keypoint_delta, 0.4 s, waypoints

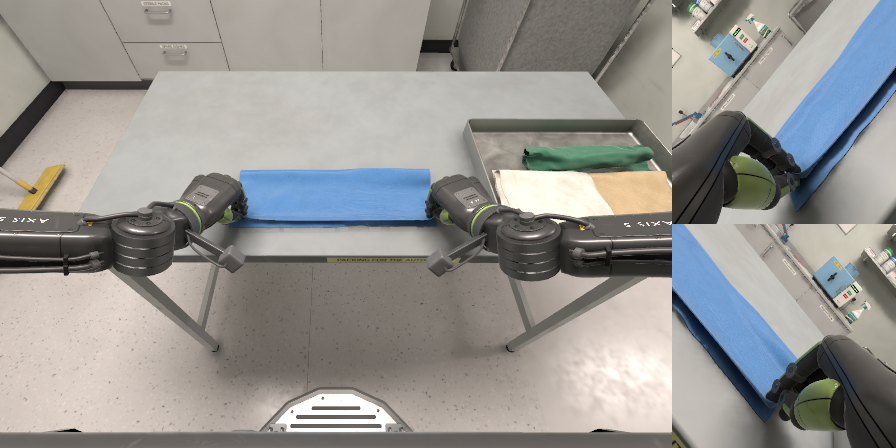R 184 483 364, 1 92 38, -34 -36 87, 0, tips 15 56 119, 24 47 124, 5 39 120, -10 43 56, -22 42 51. L -183 484 367, 0 93 37, -34 35 -87, 0, tips 17 -43 124, 23 -51 126, 6 -45 124, -10 -43 56, -22 -42 51. Base. Head 0 55. Camera 1327, 0 82 57, 100 0 0

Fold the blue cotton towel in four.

R501496504519523435478487542t501448504i500539499m501541506r500497509l501497508 L500496503480521438519488539t498533500i500468500m500462501r500502506l501503508 B500500500
